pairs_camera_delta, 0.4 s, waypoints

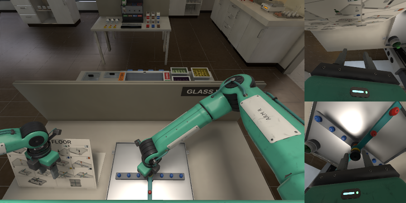R -11 337 672, -1 73 69, 67 -50 55, 43. L -426 295 578, -11 87 48, 95 23 -21, 53. Base. Head 0 48. Camera 867, 0 -67 -75

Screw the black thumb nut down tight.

R: position x=+0 y=+0 z=+1 rotation rx=+0.0 ry=-1.0 rz=-1.0 grip=-40 | L: position x=+1 y=+0 z=+0 | base forward=+0 left=+0 turn_left=+0.0 | head pan=+0.2 tilt=+0.6
